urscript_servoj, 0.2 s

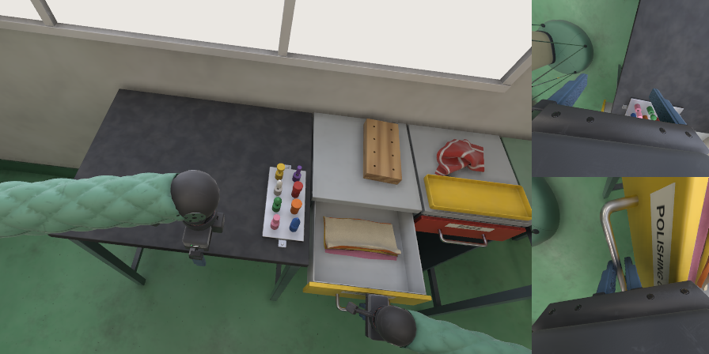R joints 59 70 -96 139 -140 72 -11, 478 -286 747, 26 0 -96, 96 0 26, 17. L joints 99 55 -95 133 96 -88 -13, 560 184 1040, 0 0 -100, 100 -1 0, 110. Torso joints 658. Base. Camera 338 76 1709, 51 -2 -86, 8 -99 7
servoj([1.0314, 1.2202, -1.6790, 2.4300, -2.4467, 1.2651, -0.1977]) # right
rq_move(217) # right
servoj([1.7331, 0.9607, -1.6502, 2.3137, 1.6702, -1.5444, -0.2305]) # left
rq_move(0) # left
set_torso([0.658])
set_base([0.000, 0.000, 0.0000])

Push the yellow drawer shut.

servoj([1.0488, 1.2060, -1.6714, 2.3958, -2.4422, 1.2472, -0.2112]) # right
rq_move(218) # right
set_base([0.000, 0.000, 0.0003])
